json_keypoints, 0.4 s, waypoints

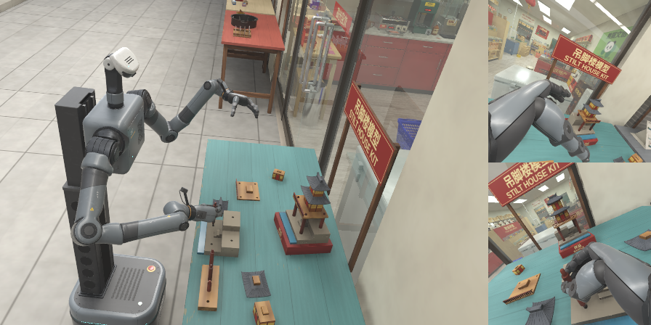R 486 -86 134, 25 85 -47, 96 -28 1, 9, tips 17 33 123, 25 59 124, 6 60 124, -13 42 57. L 566 297 419, 26 -88 -41, -97 -22 -13, 96, tips 17 13 122, 29 -106 123, 6 -107 125, -18 -107 121. Base. Camera 561 -1429 1273, 2 84 -55, 99 5 11
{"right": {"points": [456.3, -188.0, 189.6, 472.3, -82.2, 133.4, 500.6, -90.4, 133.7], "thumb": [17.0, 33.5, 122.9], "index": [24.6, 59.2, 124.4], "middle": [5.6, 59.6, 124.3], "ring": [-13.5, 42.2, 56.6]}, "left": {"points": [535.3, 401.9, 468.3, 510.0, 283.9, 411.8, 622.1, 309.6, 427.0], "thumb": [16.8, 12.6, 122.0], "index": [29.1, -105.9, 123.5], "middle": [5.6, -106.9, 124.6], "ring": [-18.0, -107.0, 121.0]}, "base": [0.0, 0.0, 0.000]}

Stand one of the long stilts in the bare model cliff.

{"right": {"points": [455.8, -187.3, 185.3, 477.2, -83.5, 128.2, 496.4, -89.0, 128.7], "thumb": [18.9, 49.8, 117.1], "index": [23.6, 50.6, 121.3], "middle": [5.6, 51.0, 120.4], "ring": [-13.4, 42.2, 56.5]}}
